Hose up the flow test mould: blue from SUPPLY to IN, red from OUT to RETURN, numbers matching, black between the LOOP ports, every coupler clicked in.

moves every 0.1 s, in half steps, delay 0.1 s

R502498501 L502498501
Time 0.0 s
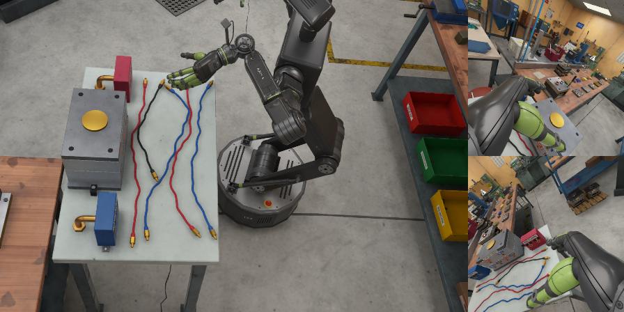C556 R548817639473542414410521539096t515488623i521606624m504606625r487607622l472604602e605844723 L504785517414545524530506595096t515512623i521394624m504394625r487393622l472396602e593795473

R502492501 L502492501
R502480501e500482500 L502478501e500480500
R502464501e502464501 L502462501e500464500
R500450500e498454499 L502450501e502454501
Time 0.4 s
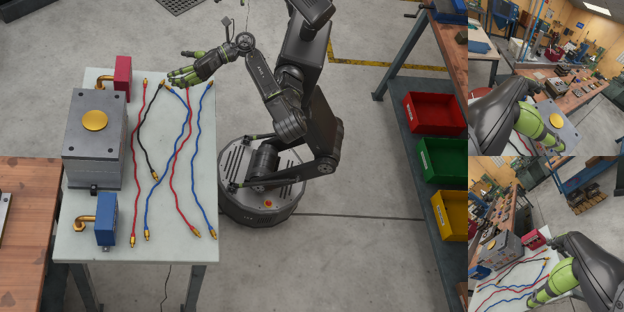C556 R548812639473542414410521539096t515488623i521606624m504606625r487607622l472604602e605839723 L504781517414545524530506595096t515512623i521394624m504394625r487393622l472396602e593791473

R500450500e494454499 L502450501e501454503
R502452501e496456500 L502452501e501454503
R502464501e504464500 L502464501e498464499
R502478501e511476502 L502478501e496476495
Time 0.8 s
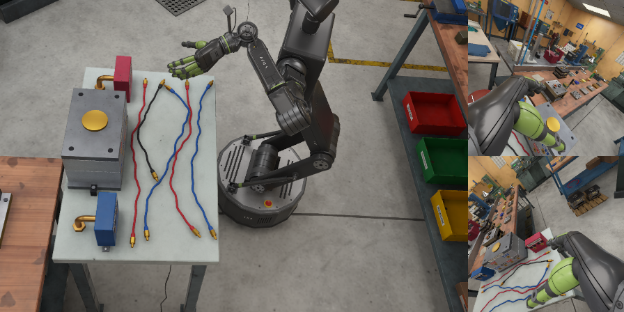C556 R548802639473542413410521539096t515488623i521606624m504606625r487607622l472604602e604830723 L504771517414545524530506595096t515512623i521394624m504394625r487393622l472396602e593781474

R502494501
hold
hold
hold
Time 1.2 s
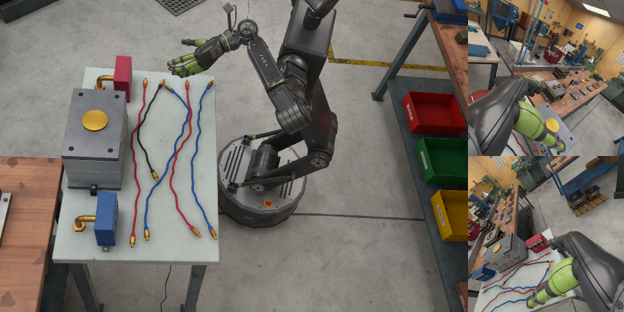C556 R548802639473542414410521539096t515488623i521606624m504606625r487607622l472604602e605829723 L504770517414545524530506595096t515512623i521394624m504394625r487393622l472396602e593780473

hold
L502498501 B499503502
B498510506
B497520511
B495530516
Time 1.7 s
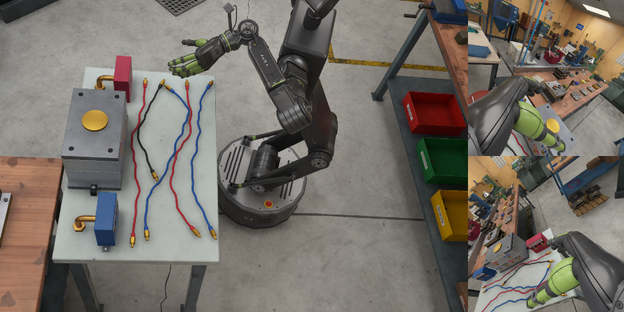C556 R547802637474542413410521537096t515488623i521606624m504606625r487607622l472604602e602829719 L504770514414545523528507596096t515512623i521394624m504394625r487393622l472396602e594780468

B492539521
B491545525
B490551529
B489555531
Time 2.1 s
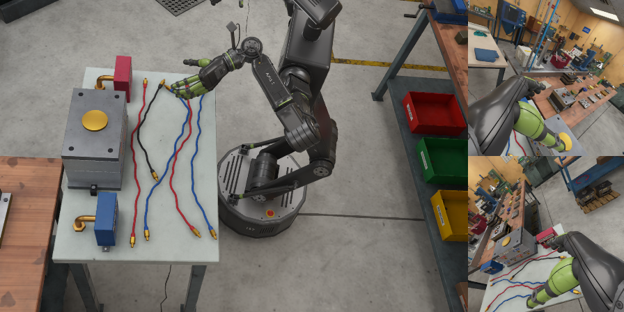C556 R544802612480542412407521531096t515488623i521606624m504606625r487607622l472604602e592829697 L509771487412545517522506597096t515512623i521394624m504394625r487393622l472396602e603781447

B488558532
B488558533
B488558533
B488556532
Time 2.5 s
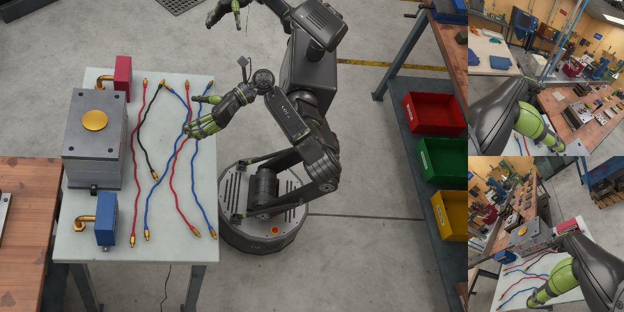C556 R541802579488542410405521522096t515488623i521606624m504606625r487607622l472604602e581829668 L519771450411545508512506599096t515512623i521394624m504394625r487393622l472396602e617780420

B489553530
B491548527
B492542523
B494533518
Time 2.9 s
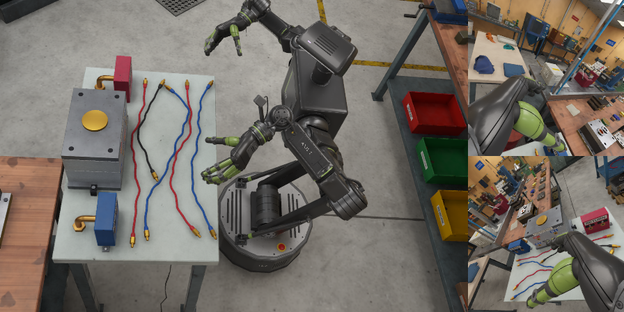C556 R542802548496542409403521514096t515488623i521606624m504606625r487607622l472604602e575829642 L531771418411545501504506600096t515512623i521394624m504394625r487393622l472396602e630780398

B495524514
B497516509
hold
hold
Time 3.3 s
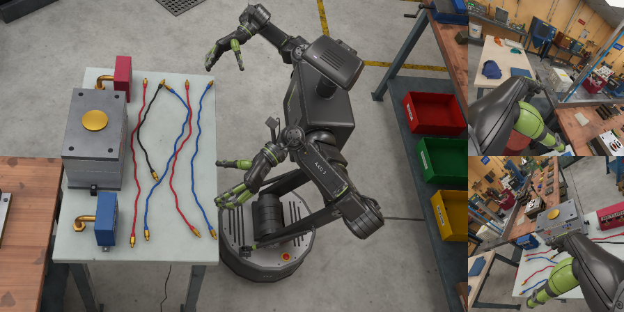C556 R543802535500542409403521510096t515488623i521606624m504606625r487607622l472604602e573829633 L537771405411545497500506600096t515512623i521394624m504394625r487393622l472396602e635779391

hold
hold
hold
hold
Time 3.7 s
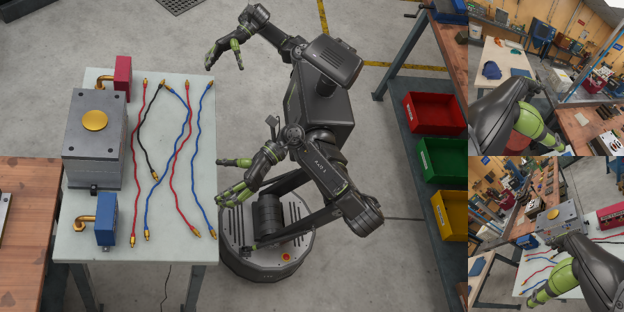C556 R543802537500542409403521510096t515488623i521606624m504606625r487607622l472604602e572829633 L537770407411545497500506600096t515512623i521394624m504394625r487393622l472396602e635780390

hold
hold
hold
hold
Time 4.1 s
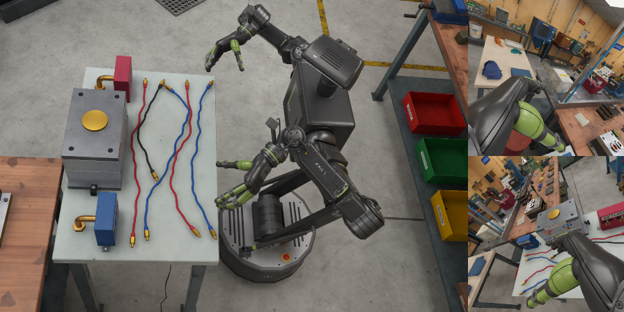C556 R543802536500542409403521510096t515488623i521606624m504606625r487607622l472604602e572829633 L537771405411545497500506600096t515512623i521394624m504394625r487393622l472396602e635780390

E492500
E469501
E436501
E403502
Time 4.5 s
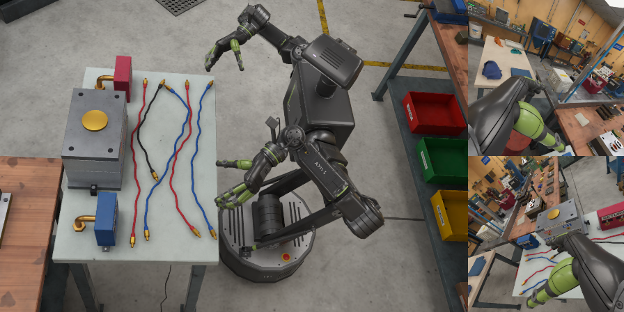C556 R543802536500542409403521510096t515488623i521606624m504606625r487607622l472604602e573829633 L537770406411545497500506600096t515512623i521394624m504394625r487393622l472396602e635780390

E382502
E377502
E389502
E417501
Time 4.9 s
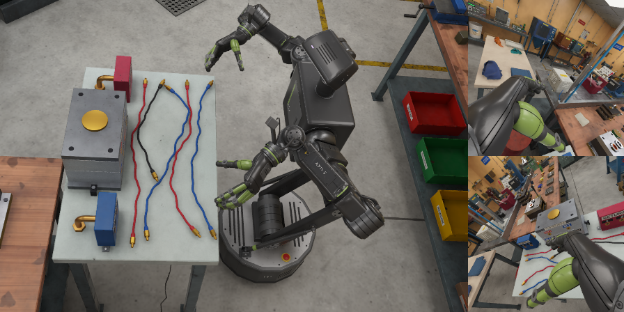C556 R543802536500542409403521510096t515488623i521606624m504606625r487607622l472604602e573829633 L537770406411545497500506600096t515512623i521394624m504394625r487393622l472396602e635780390

hold
hold
hold
hold
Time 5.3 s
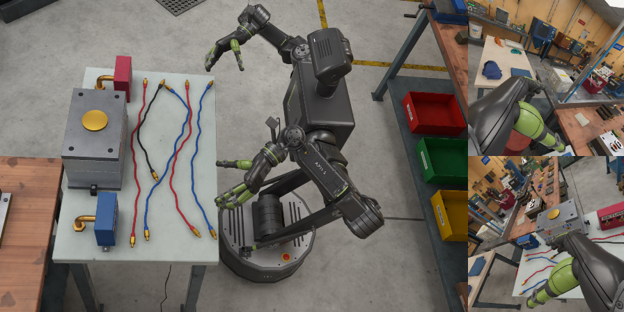C556 R543802536500542409403521510096t515488623i521606624m504606625r487607622l472604602e573829633 L537770406411545497500506600096t515512623i521394624m504394625r487393622l472396602e635780390

hold
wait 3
Li499500500m500513500r500505501
Li496500500m500539491r500528499l501515506
Li495500500m501556468r501560478l505546502
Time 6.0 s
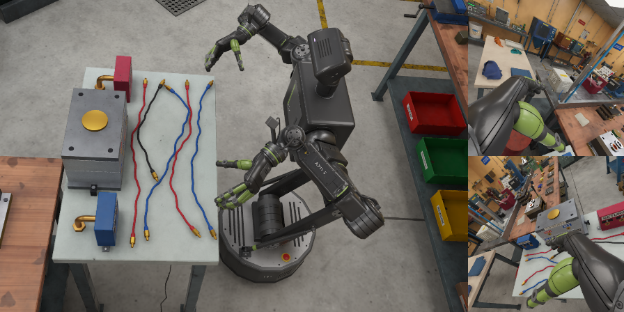C556 R543802536500542409403521510096t515488623i521606624m504606625r487607622l472604602e573829633 L537770406411545497500506600096t515512623i520394624m504403625r487397622l472396603e635780390

Li496500500m502545454r502557452l507562477
Lm502521461r505532448l505545454
Ll504516459
Lr500500489l501501482
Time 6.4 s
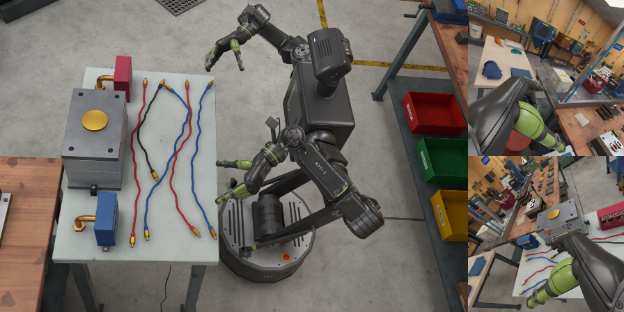C556 R543802536500542409403521510096t515488623i521606624m504606625r487607622l472604602e573829633 L537770406411545497500506600072t515512623i516395624m506456578r490460572l478462572e635780390

Ll500499494
Ll500499497
Ri498500500m500487500r500495501 Ll501500498
Ri496500500m500461491r500472499l501485506 Ll501500499
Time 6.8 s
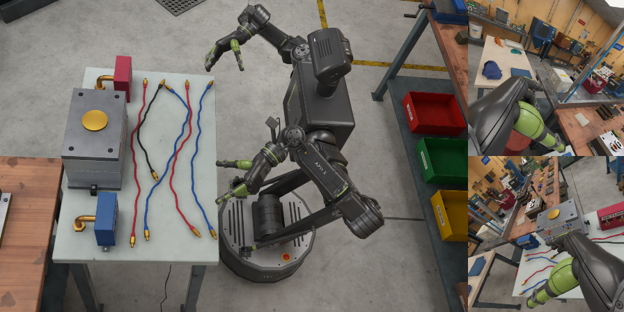C556 R543802536500542409403521510096t515488623i521606624m504603625r487606622l472604602e573829633 L537770406411545497500506600072t515512623i516395624m506457575r490460566l479461560e635780390

Ri495500500m501444468r501440477l505454502
Rm502455454r502443452l507438477
Ri498500500m502479461r505469448l506455454
Rr502494470l504484459
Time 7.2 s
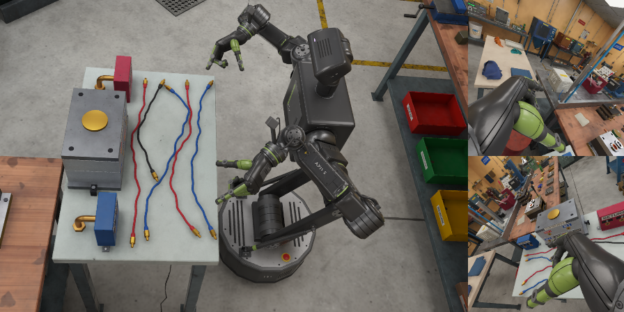C556 R543802536500542409403521510071t515488623i516604624m506544581r490540577l478539581e573829633 L537770406411545497500506600072t515512623i516395624m506457575r490460566l479461560e635780390

Rr500499493l500499480
Rr500500498l501500497
R498502502496500498500t500509501i500491501r500500498l501500497 L500498500500502500500t500491501i499514501
R490510504488498493500t500512501i500489501 L496500496504508498500t500488501i499517501
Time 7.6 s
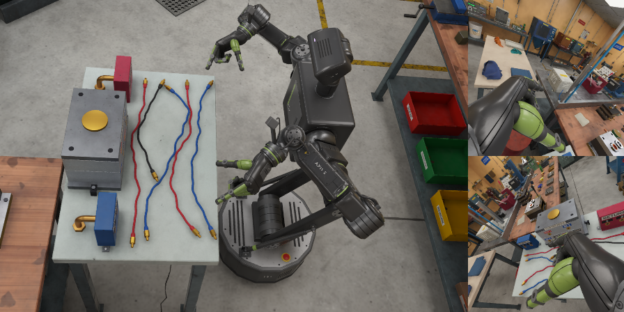C556 R543802536500541409403522510068t515490624i515603625m506544575r490540567l479538562e573829633 L537770406411545498501506600067t515510624i515399625m506457575r490460566l479461560e635781390

R478520507479496485500t500514501i500486501l500501498 L490504490506514496500t500486501i500514501
R468528511467494479500t500512500i500487500 L485510485510520492500t500488500i500513500
R459532516457496474500t500513500i500487500 L481516483512524491500t500487500i500513500
R457532522453496472500t500513500i500488500 L475524483510530490500t500487500i500511500
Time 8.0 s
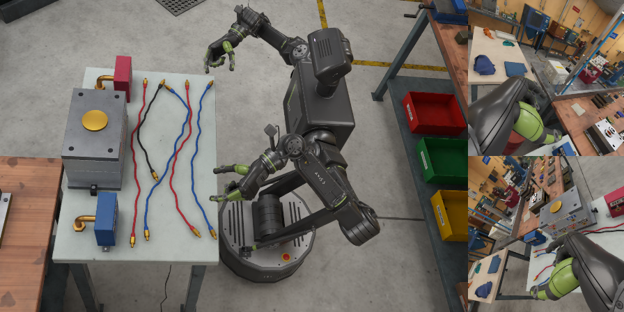C556 R536807538508518402407537500041t515507624i515584625m506544575r490540567l479539560e581841635 L533773403414549514515498599039t515493624i515420625m506457575r490460566l479461560e633789387

R457530524453498472500t500512500i500488500 L471534487508534490500t500488500i500511500
R459524524451498472500t500510500i500489500 L470542493504536492500t500490500i500505500
R461520526451498472500t500509500i500495500e527570473 L472550499498538494500t500491500i500505500
R463516528453500472500t500502500i500496500e521568467 L474556509492538498500t500495499i501509498m500500499r500500499l500500499
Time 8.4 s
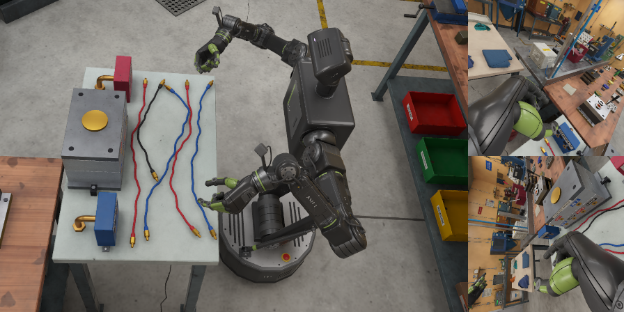C556 R527810543510480403418553481021t515521624i515571625m506544575r490540567l479539560e589856632 L527782402425554538541494591021t515479624i515429625m506457574r490460566l479461560e628804382

R465510528453500472500t500503500 L477560515488536503500t500499500i500502500m499500500l500500499
R467504531451500472500t500503499i500495499m500500499r500500499 L481562523484534507500t500494499i500506499m500500499
R469500533451500472500t500502500i500499500m499500500 L483564529480530509500t501483496i502514496m500500497r500499498l500500498
R473496533451500472500t500505499i500496499m500500499l500500499 L487560533477528511500t500500501i500497500m500500501r500500501l500500501
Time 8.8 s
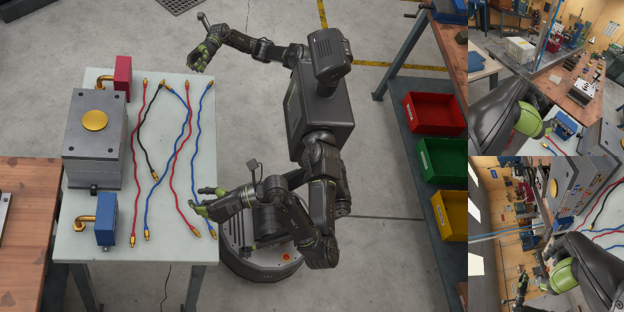C556 R519811550502446416430559460016t515524624i516568625m506543574r490540566l479539560e593867624 L522796407434556550563506577008t515470623i516439624m506457573r490460565l479461559e616830383

R475492533451500470500t500500501i500502500m500500501l501500500 L490558536475528513500i499492502m500500502r500500501l500500501
R474488535453500470500t500499500 L492556538473526515500t499509502
R474486535453500472500 L492556538473522517500
R476484535451502472500i499501501 L494556540473522519500
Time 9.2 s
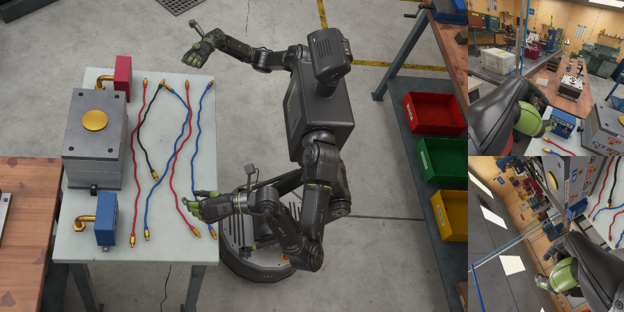C556 R512808558487421440443555439017t515524624i516569625m506543575r490540566l479539560e594874617 L520809415437558551575527561017t515476625i515431626m506457575r490460566l479461559e614849389

R476482535451502470500m500500499 L494556542471520519500
R478480535453500470500 L496554542471520519500
R478478537453500470500 L498554544471518519500
R478478539453502470500 L498554546469516519500
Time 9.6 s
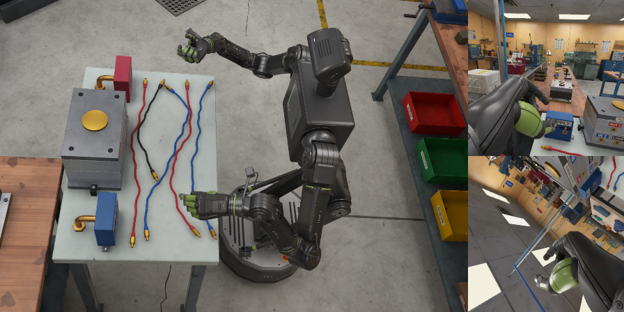C556 R505803567467410471455542422017t515524624i515570626m506543574r490540566l479539560e595877615 L518821423436560548577549541017t515476625i515431626m506457575r490460566l479461559e617862397

R480478539453502468500 L498554546469516519500
R480478539453502468500 L500554546467514519500
R478480541453504468500 L500554548467510519500
R478484543453504468500 L500556552465510516500
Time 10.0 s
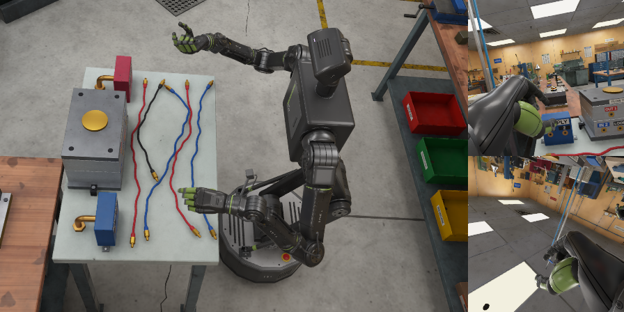C556 R499799577445417502461523411017t515524624i515570626m506543574r490540566l479539560e596871622 L517833433431561540571567520017t515476625i515431626m506457575r490460566l479461559e624871403

R476488545455506468500 L498558552465506514500
R476490545455508468500 L498560554463502512500
R474496547455508468500 L496560556464498506500
R474502545455510468500 L494558554464492500500
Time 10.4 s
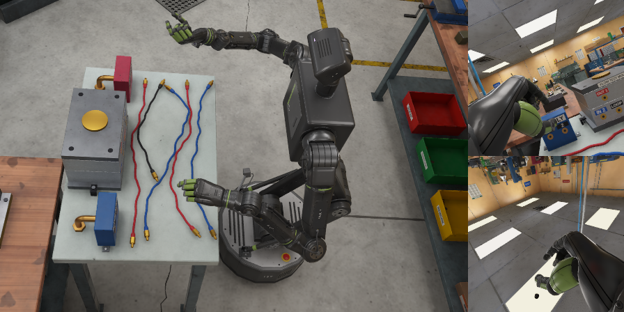C556 R493799587427438530461502408017t515524624i515570626m506543574r490540566l479539560e595854635 L516847444427564524565576499017t515476625i515431626m506457575r490460566l479461559e627878411

R474508543455514466500 L490552550466486495500
R474516543457516466500 L486544545471480487500
R472522541457518468500 L482536539477476479500
R472532537457520468500 L479528533481476475500
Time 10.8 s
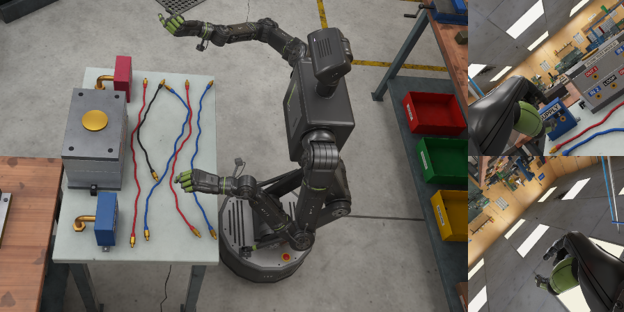C556 R486804597421471554449484416017t515524624i515570626m506543574r490540566l479539560e590846638 L512858453431573499573568492017t515476625i515431626m506457575r490460566l479461559e618887426

R475540531459522468500 L477522529485476473500
R477546527461524468500 L475520529487476471500
R479556523461528470500 L473516531489476470500
R481562517465532472500 L473514531491476470500
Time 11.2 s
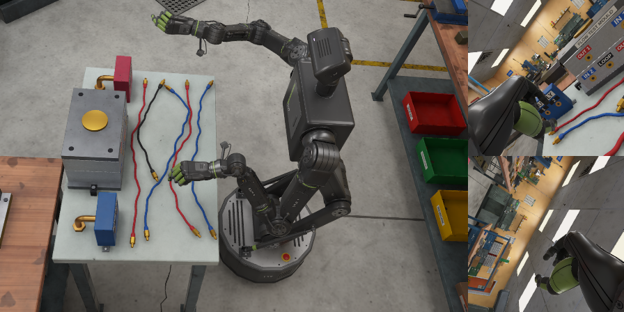C556 R480816604429509570430475433017t515524624i515570626m506543574r490540566l479539560e582849632 L507863459450585480586551501017t515476625i515431626m506457575r490460566l479461559e599888441

R483570511467536475500 L471514533493476470500e410470538
R488576503467538477500 L466516537493478470500e407454518
R492582496469542477500 L462514538493478470500e409448524
R498584492471544479500 L460514542495476470500e416450550
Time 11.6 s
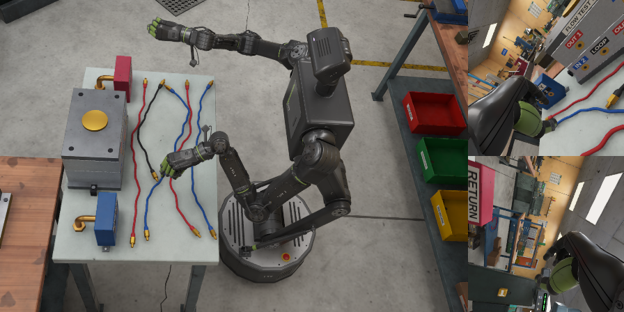C556 R477834606456539581410477462017t515524624i515570626m506543574r490540566l479539560e571856619 L500867467475592469594530514017t515476625i515431626m506457575r490460566l479461559e580880448

R503586486473546481500 L460512548495476470500
R507584482475546483500 L459512556495476470500
R513582477477546485500 L459512560493476472500e433432569
R517580473477548485500 L461514558493476474500e436422553
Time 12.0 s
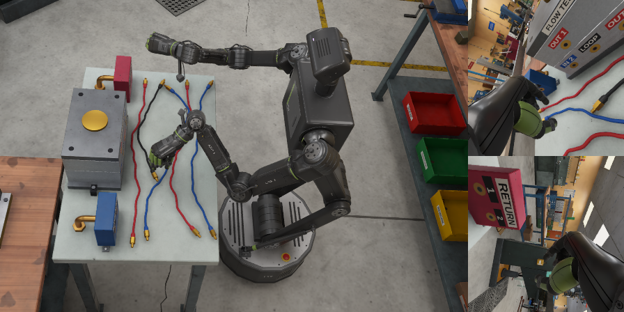C556 R479855603491559580401487498017t515524624i515570626m506543574r490540566l479539560e564861604 L492870479504593463595509531017t515476625i515431626m506457575r490460566l479461559e564868463

R519580469479548485500 L468524545495476480500e450428542
R521582467481544487500 L483542525499478488500e471454523
R521584471484534491500 L496552508500480496500e486478507
R515580485490520496500 L502548500500484500500e494492500
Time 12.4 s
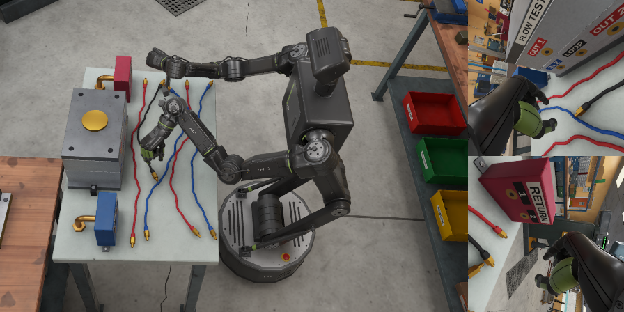C556 R484874596521570568405499531017t515524624i515570626m506543574r490540566l479539560e560865590 L487878486520590462588500547017t515476625i515431626m506457575r490460566l479461559e557857469

R508568494 L502536498500490502500e496494498
R504550498 L502528498502492500500e498496498
R502530500 L502518498e498496500
R502514500 L502508498500498500500
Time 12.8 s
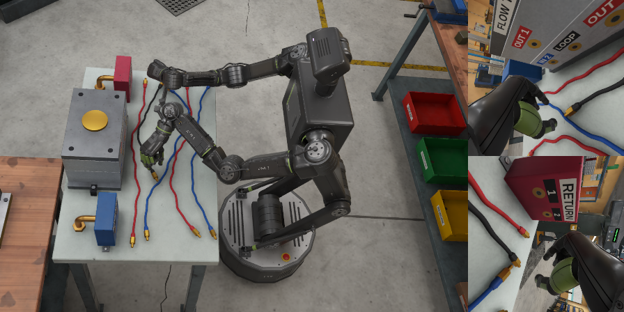C556 R485886596524571566406500534017t515524624i515570626m506543574r490540566l479539560e563868588 L487885486523591464585500553017t515476625i515431626m506457575r490460566l479461559e556856468

R502502498500500500500
R502496498
hold
hold
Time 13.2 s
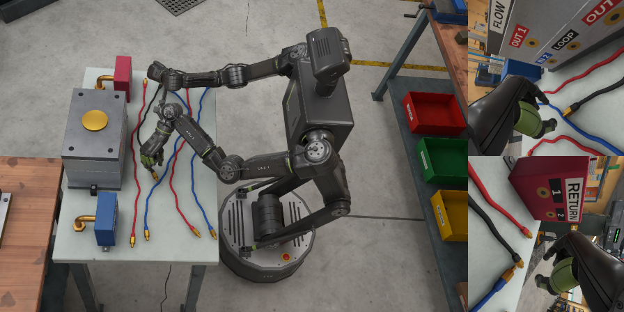C556 R485886596524571566406500534017t515524624i515570626m506543574r490540566l479539560e563868588 L487885486523590464585500553017t515476625i515431626m506457575r490460566l479461559e556856468

hold
R504494498 L504496496
hold
hold
R502496498
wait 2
R506506506 L502502498
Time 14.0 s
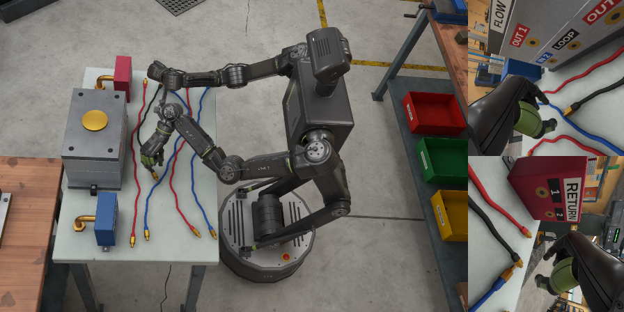C556 R485886596524571566406500534017t515524624i515570626m506543574r490540566l479539560e563868588 L487885486523590464585500553017t515476625i515431626m506457575r490460566l479461559e556856468

R509518520 L504506498502502500500e498498494
R511532532 L504512500502504500500e499500488
R510542534498502500500 L502514498502504500500e498500490
R509546524 L502518498502504500500e500502492
